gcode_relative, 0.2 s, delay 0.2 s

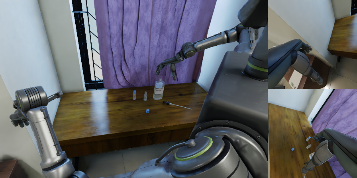R 467 -542 1109, 0 2 -100, 100 -1 0, 114, tips 18 -13 147, 25 124 148, 5 124 149, -15 125 145, -33 123 122. L 729 265 1112, 0 0 -100, -100 0 0, 114, tips 18 13 147, 25 -124 148, 5 -124 149, -15 -125 145, -33 -123 122. Camera 133 445 1638, 44 -71 -54, -84 -54 4

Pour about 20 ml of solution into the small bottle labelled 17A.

T1 G91 G1 X13.7 Y-37.9 Z-19.6 A6.0 B-1.2 C-5.1 S114.2
T1 M100 (thumb) 0.0 -6.7 -1.9
T1 M100 (index) 0.0 1.4 -0.8
T1 M100 (little) 0.0 0.9 -1.4
T2 G91 G1 X0.0 Y0.1 Z0.0
